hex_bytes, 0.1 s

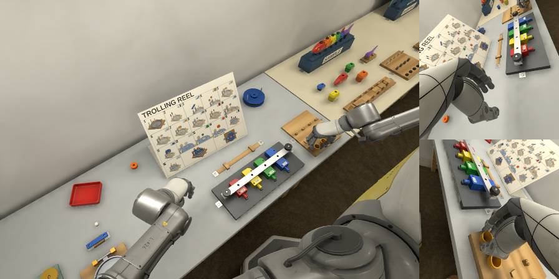R 457 912 616, 0 100 1, -99 0 13, 19, tips 15 31 135, 26 66 136, 6 65 135, -11 46 60. L -92 821 329, 0 100 0, -39 0 -92, 40, tips 14 -22 134, 26 -78 136, 7 -79 135, -11 -43 71. Base. Camera 952, 0 81 58, 100 1 0

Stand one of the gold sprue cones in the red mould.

8028067A3800800800F6C8008008008008008008008008008008008008008008008008008009C2800800800800800800800800800800800800800800800
